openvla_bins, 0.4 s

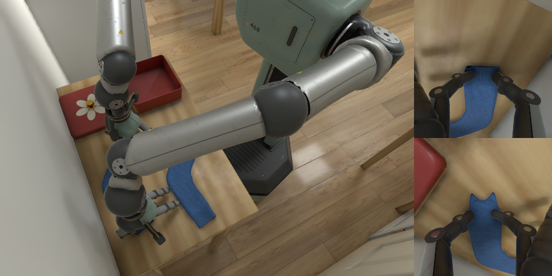R -237 10 852, -8 49 87, 97 24 -5, 26, tips 0 -23 145, 23 102 129, 0 20 146, -23 102 129. L -172 223 740, -7 48 87, -74 56 -37, 26, tips 0 23 145, 23 -102 129, 0 -21 146, -23 -102 129. Base. Camera 784, 7 -48 -87

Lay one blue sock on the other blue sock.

128 128 128 128 128 128 41 128 131 128 128 128 128 128 125 128 128 128 128 128 128 128 128 128 128 39 128 124 128 128 128 128 128 131 127 128 128 128 128 128 128
